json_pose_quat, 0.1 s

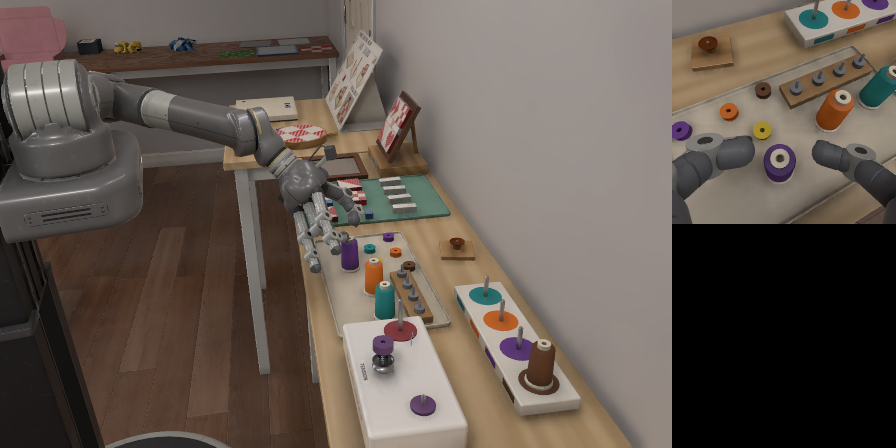R 537 -15 942, 59 -43 -68, -59 -81 0, 46, tips 0 -36 157, 30 124 157, 0 34 160, -30 125 157. Base. Camera 240 -997 1485, 23 86 -46, 96 -28 -4
{"arm": {"position": [0.537, -0.015, 0.942], "rotation": [0.122, 0.872, -0.285, 0.379], "gripper": 0.046, "thumb": [0.000, -0.036, 0.157], "index": [0.030, 0.124, 0.157], "middle": [0.000, 0.034, 0.160], "ring": [-0.030, 0.125, 0.157]}, "base": [0.000, 0.000, 0.000]}

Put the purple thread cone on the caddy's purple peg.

{"arm": {"position": [0.537, -0.012, 0.920], "rotation": [0.122, 0.872, -0.284, 0.379], "gripper": 0.038, "thumb": [0.000, -0.033, 0.157], "middle": [0.000, 0.029, 0.160], "ring": [-0.030, 0.124, 0.157]}}
